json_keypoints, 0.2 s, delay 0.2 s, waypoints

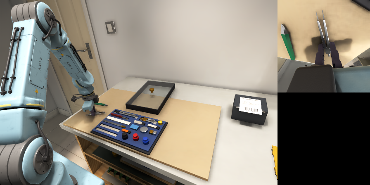R 456 225 30, 1 0 -100, -83 -56 0, 15. Base. Camera 16 -402 499, 72 50 -48, 51 -85 -12
{"arm": {"points": [455.3, 225.1, 149.8, 470.5, 234.7, 29.9, 441.6, 215.1, 29.8]}, "base": [0.0, 0.0, 0.000]}

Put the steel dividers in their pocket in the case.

{"arm": {"points": [455.2, 225.0, 159.8, 464.3, 230.4, 39.9, 447.7, 219.3, 39.8]}, "base": [0.0, -0.4, 0.000]}
